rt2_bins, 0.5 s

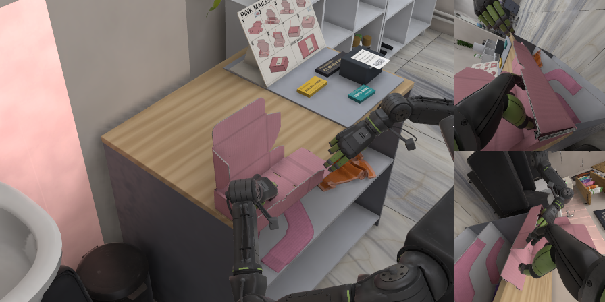R 450 -148 82, 52 9 -85, -4 100 8, 52, tips 15 14 124, 24 80 125, 6 81 125, -10 40 66, -21 39 60. L 535 92 16, 40 -7 -92, 4 100 -6, 78, tips 8 -3 124, 22 -95 125, 6 -95 125, -10 -41 62, -22 -40 57. Base. Camera -188 911 1175, 54 -53 -66, -71 -71 -1

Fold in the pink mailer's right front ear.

0 162 136 104 159 155 120 117 128 128 128 128 128 128 128 128 128 128 128 128 128 128 128 128 128 128 128 128 128 39 128 128 128 128 128 128 128 128 128 128 128 129 128 129 129 128 128 128
